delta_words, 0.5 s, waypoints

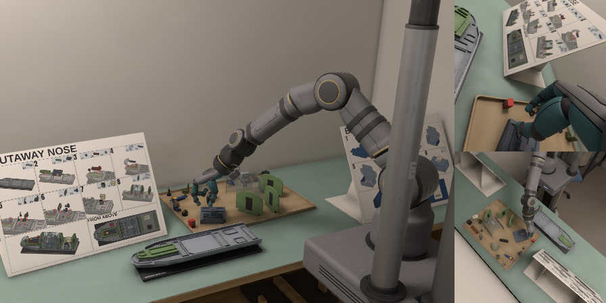R -54 635 1302, 0 100 1, -99 0 17, 11, tips 13 22 104, 13 55 105, 5 37 62. Base. Camera 710, 1 34 94, 100 -2 0

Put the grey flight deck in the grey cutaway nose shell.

R right 23 down 14 away 46 ccw 12 open 1t500500500i500501501m500500501 B500500500
